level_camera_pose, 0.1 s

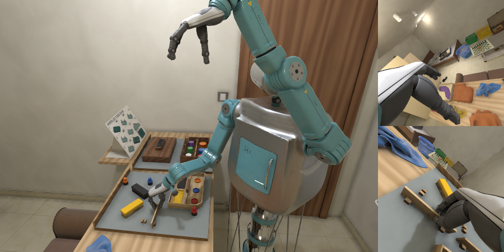R -162 796 878, 0 100 0, -99 0 13, 0, tips 15 38 123, 24 53 125, 6 53 125. L 2 72 661, -17 98 -10, 83 19 52, 96, tips 15 12 123, 21 -106 124, 4 -106 125. Base. Camera 847, 0 39 92, 100 1 0
R459699469500600500401500513000t500500500i500500500m500500500 L500518415483598490583519552096t500500500i500500500m500500500 B500500500

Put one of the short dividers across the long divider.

R460699469500600500401500513000t502515495i498491497m500492496
